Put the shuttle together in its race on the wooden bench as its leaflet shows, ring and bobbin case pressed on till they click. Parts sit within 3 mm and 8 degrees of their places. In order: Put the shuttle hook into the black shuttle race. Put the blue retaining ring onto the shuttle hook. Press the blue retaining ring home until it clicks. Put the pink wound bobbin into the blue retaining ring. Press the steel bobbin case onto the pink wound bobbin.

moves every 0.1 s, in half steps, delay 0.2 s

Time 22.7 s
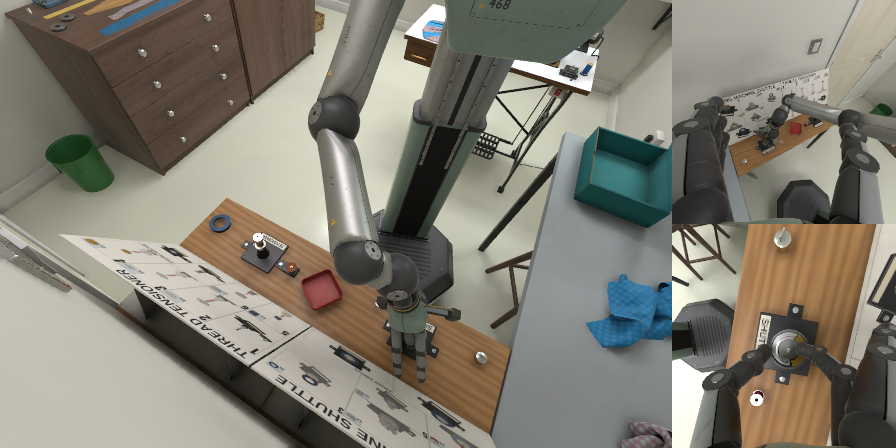C556 R550673296538592489472500404027t500477645i523598633m500521647r477600631e503600375 L585531329423550460452496588126t500576645i523426647m500426647r477426647e705523345

hold
R499494503t500499500i500506494m500501500
R492470506501502502500t500495500m500505500
R482442513499506503500t500492500m500508500e466482498
R464428523500510504500t500490500i500504496m500511500e436466505
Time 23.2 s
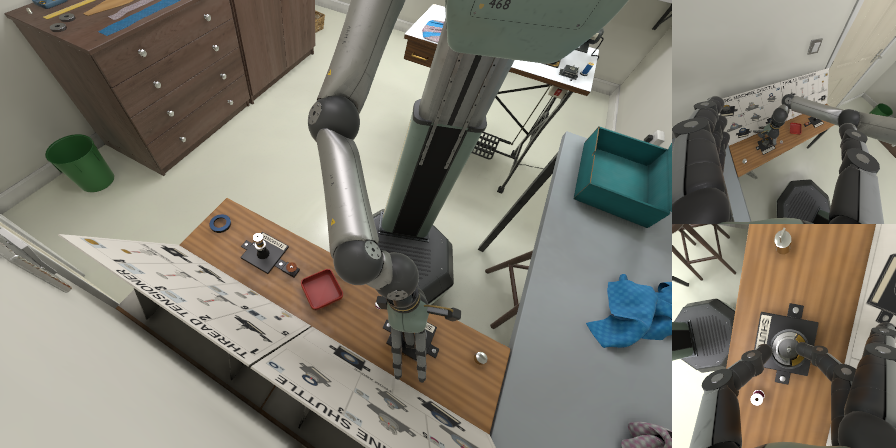C556 R550672296538592489472500404028t500476645i523598633m500522647r477603629e503600375 L585531329423550460452496588126t500576645i523426647m500426647r477426647e705523345

R444426537503512507500t500488500m500511500e419454511
R431434545503514507500t500488500m500511500e414448518
R422446550505514506500e411444528
R417458554505514506500e413438536
R412468556505516506500i500504496e416432541
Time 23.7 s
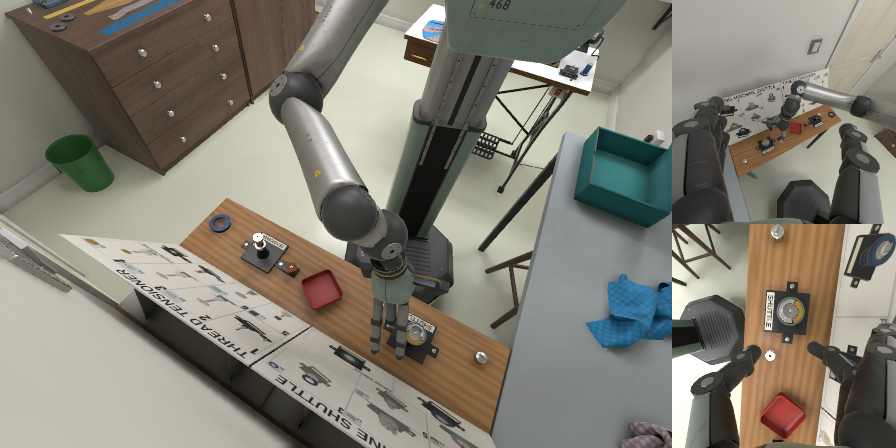C556 R537654304531594486462498408056t500462645i523598633m500536647r477603629e485591378 L585531330423550460452496588126t500576645i523426647m500426647r477426647e705523345

R412476556504516505500e423432547
R410480557504514505500e429430551
R412486556505514506500e440434552
R410492557505514506500i500504496e451446556
R412498556505514506500
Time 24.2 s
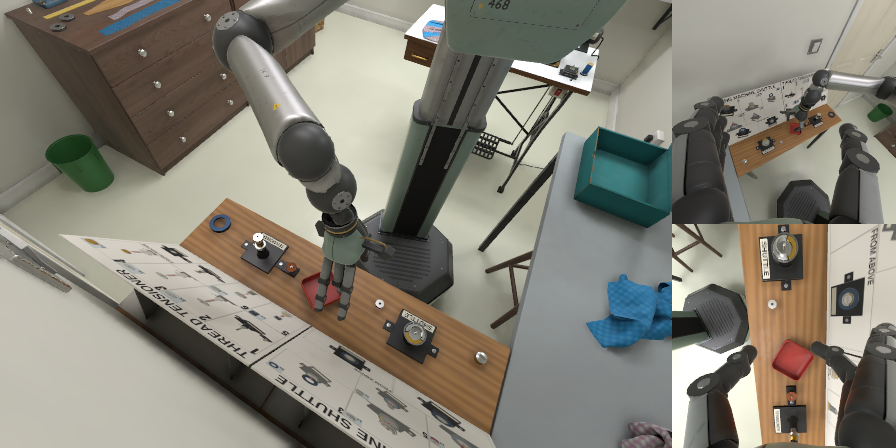C556 R513647319523596485449499414062t500459645i523598633m500539647r477603629e463573391 L585531330423550460452496588126t500576645i523426647m500426647r477426647e705523345

R411502559505514506500
R412504558503514507500
R411506559503516507500i500506494
R412510556505516506500
R413514556505514506500i500504496
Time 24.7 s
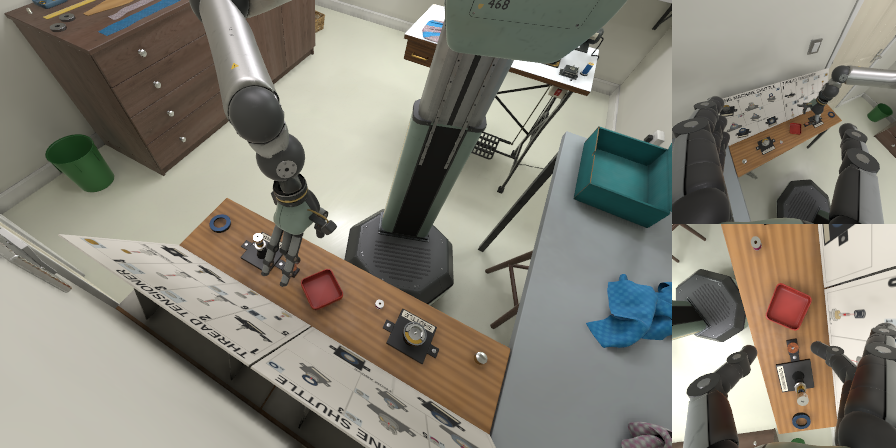C556 R488648334515598486438499422062t500459645i523598633m500539647r477603629e452563409 L585531330423550460452496588126t500576645i523426647m500426647r477426647e705523345

R415520555505514506500i500504496
R413522556505514506500
R417526554504514505500i500504496
R417530554505516506500
R417534554507516506500
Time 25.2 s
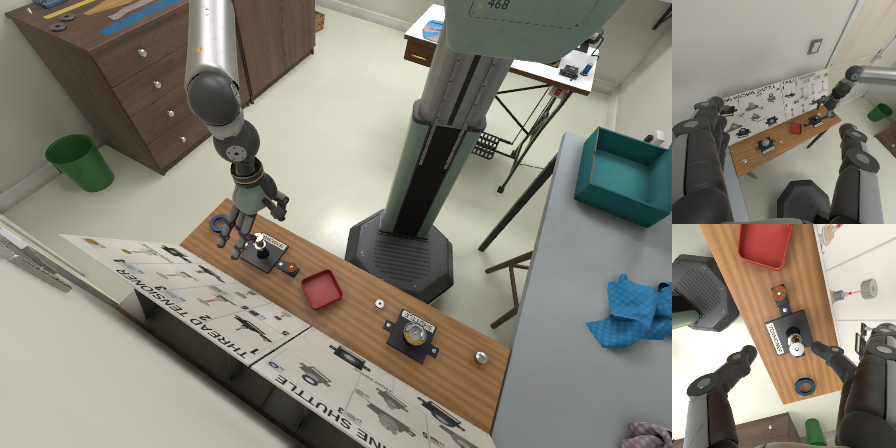C556 R464653349508599490428499431062t500459645i523598633m500539647r477603629e448556423 L585531330423550460452496588126t500576645i523426647m500426647r477426647e705523345

R417536554507514506500
R421540552505514506500i500504496
R424544551505514506500
R431548545504514505500
R436548543504514505500
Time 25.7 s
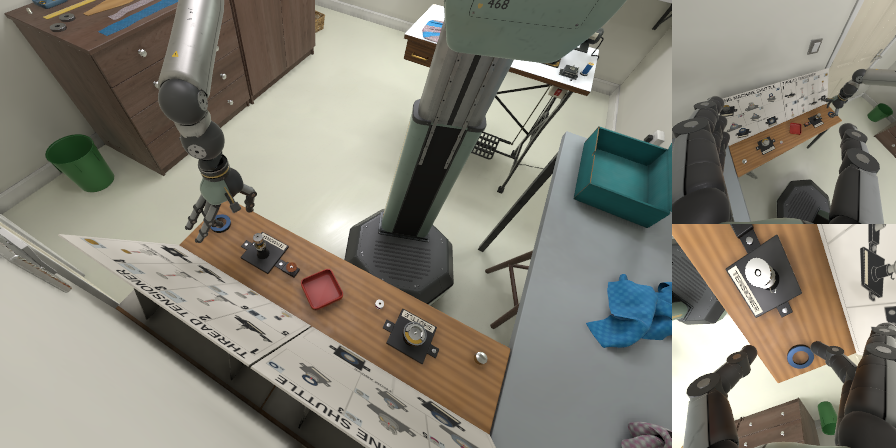C556 R439665364502600495418499443062t500459645i523598633m500539647r477603629e447554430 L585531330423550460452496588126t500576645i523426647m500426647r477426647e705523345

R452540533504510505500i500504496
R465528525504508505500
R484514514
R496502506
Ri500504496
